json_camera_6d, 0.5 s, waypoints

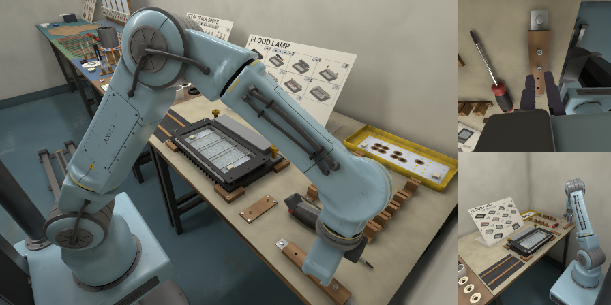R 179 201 464, 3 79 61, -63 48 -61, 15. Base. Camera 499, -3 -79 -61
{"arm": {"position": [0.179, 0.201, 0.464], "rotation": [0.773, 0.369, -0.515, -0.633, 0.482, -0.605], "gripper": 0.015}, "base": [0.000, 0.000, 0.000]}

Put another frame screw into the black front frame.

{"arm": {"position": [0.177, 0.221, 0.474], "rotation": [0.773, 0.367, -0.518, -0.634, 0.482, -0.605], "gripper": 0.015}, "base": [0.000, 0.000, 0.000]}
